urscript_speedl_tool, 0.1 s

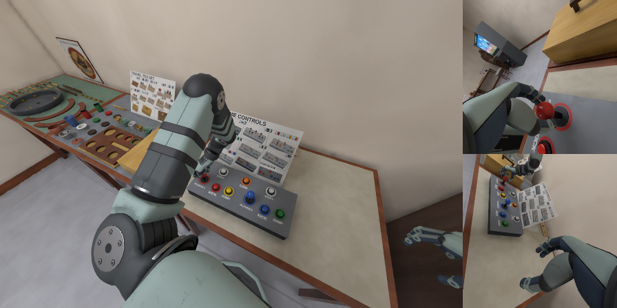R 407 387 43, 0 100 0, -24 0 97, 53, tips 13 6 105, 20 72 105, 5 72 105, -8 34 55. L -136 603 403, 0 100 0, 86 0 51, 37, tips 12 -14 104, 20 -64 105, 5 -64 105, -8 -34 56. Base. Head 36 49. Camera 1519, 0 76 65, 100 0 0

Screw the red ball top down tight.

speedl(in_tool([0.004, 0.003, -0.001, 0.00, 0.00, 0.00]), a=5) # right
rq_move(86) # right
set_thumb([0.000, 0.000, 0.000]) # right
set_index([0.000, 0.000, 0.000]) # right
set_middle([0.000, 0.000, 0.000]) # right
set_ring([0.000, 0.000, 0.000]) # right
speedl(in_tool([0.000, -0.009, 0.005, -0.01, 0.02, -0.25]), a=5) # left
rq_move(140) # left
set_thumb([0.000, 0.000, 0.000]) # left
set_index([0.000, 0.000, 0.000]) # left
set_middle([0.000, 0.000, 0.000]) # left
set_ring([0.000, 0.000, 0.000]) # left
set_base([0.000, 0.000, 0.00])
set_head([0.00, 0.00])
